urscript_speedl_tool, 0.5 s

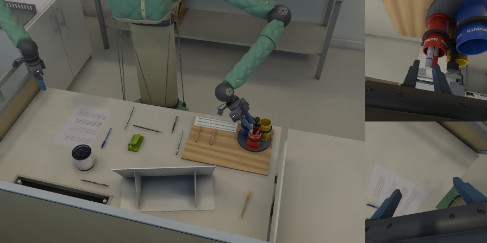R -769 1298 1540, 0 100 0, -48 0 88, 110. L 283 1350 1255, 61 73 -30, 42 2 91, 29. Base. Camera 1519, -2 72 69, 100 3 0

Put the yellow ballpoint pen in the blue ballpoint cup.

speedl(in_tool([0.001, -0.001, 0.001, 0.00, 0.00, 0.00]), a=5) # right
rq_move(0) # right
speedl(in_tool([-0.004, -0.175, 0.036, 0.20, 0.48, -1.08]), a=5) # left
rq_move(189) # left
set_base([0.000, 0.000, 0.000])
